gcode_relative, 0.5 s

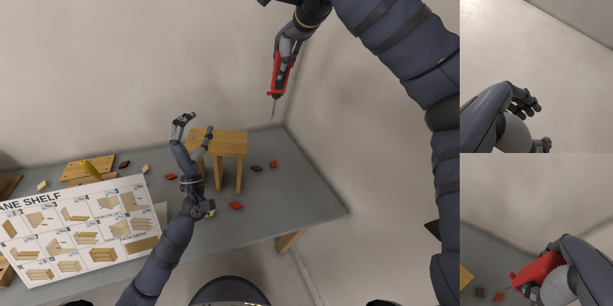R 616 -142 482, 0 0 -100, 100 7 0, 34, tips 18 26 124, 14 76 124, 2 74 123, -12 72 122, -27 73 109. L 479 75 406, 80 -45 40, -8 -74 -66, 41, tips 15 -18 124, 21 -75 126, 4 -75 125, -13 -76 122, -27 -78 110. Base. Head 0 47. Camera 130 -3 670, 68 0 -73, 0 -100 0

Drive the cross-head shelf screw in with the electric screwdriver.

T1 G91 G1 X-16.5 Y103.8 Z-0.4 A0.5 B-0.3 C9.6 S20.0
T1 M100 (thumb) -1.3 0.7 -0.8
T2 G91 G1 X-5.8 Y38.0 Z-49.6 A-8.8 B11.1 C14.3 S41.9
